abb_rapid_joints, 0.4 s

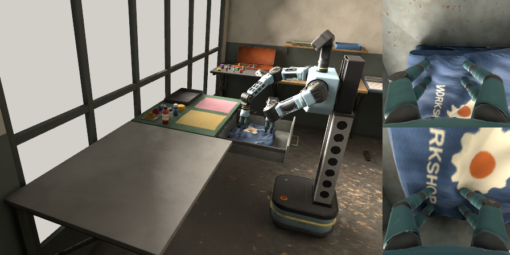R joints 83 23 -115 78 -90 61 149, 503 -113 643, 0 0 -100, 4 100 1, 50, tips 18 -33 131, 19 33 131, -19 33 131, -19 -33 131. L joints 54 -1 -92 88 54 -88 -2, 315 -100 642, 0 0 -100, 4 100 0, 59, tips 18 38 131, 19 -37 131, -19 -38 131, -19 38 131. Torso joints 564. Base. Camera 209 1934 1512, 30 -86 -40, -94 -34 3
T_ROB_R: MoveAbsJ [83.3,23.0,-115.4,77.6,-90.4,61.0,148.5], vmax, fine, tool0;
T_ROB_R: g_MoveTo 49.8;
T_ROB_R: Set_thumb [18.4,-33.1,130.9];
T_ROB_R: Set_index [18.6,32.9,131.2];
T_ROB_R: Set_middle [-18.6,32.9,130.9];
T_ROB_R: Set_ring [-18.6,-33.2,130.9];
T_ROB_L: MoveAbsJ [53.9,-1.0,-91.6,87.7,54.0,-88.1,-2.5], vmax, fine, tool0;
T_ROB_L: g_MoveTo 59.4;
T_ROB_L: Set_thumb [18.2,38.1,130.9];
T_ROB_L: Set_index [18.6,-37.4,131.1];
T_ROB_L: Set_middle [-18.6,-37.9,131.3];
T_ROB_L: Set_ring [-18.6,37.9,131.2];
Set_torso [564.0];
Set_base [0.0,0.0,0.0];

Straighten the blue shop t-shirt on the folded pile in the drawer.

T_ROB_R: MoveAbsJ [84.8,23.6,-115.0,79.2,-90.0,62.3,149.0], vmax, fine, tool0;
T_ROB_R: g_MoveTo 53.7;
T_ROB_R: Set_thumb [18.4,-34.6,130.9];
T_ROB_R: Set_index [18.6,35.0,130.4];
T_ROB_R: Set_middle [-18.6,35.4,130.9];
T_ROB_R: Set_ring [-18.6,-36.8,130.9];
T_ROB_L: MoveAbsJ [54.8,-0.8,-90.7,89.4,54.8,-89.8,-1.9], vmax, fine, tool0;
T_ROB_L: g_MoveTo 58.9;
T_ROB_L: Set_thumb [19.2,39.1,130.9];
T_ROB_L: Set_index [18.6,-36.6,131.1];
T_ROB_L: Set_middle [-18.6,-37.9,130.3];
T_ROB_L: Set_ring [-18.6,38.9,130.3];
Set_base [0.0,0.2,0.0];
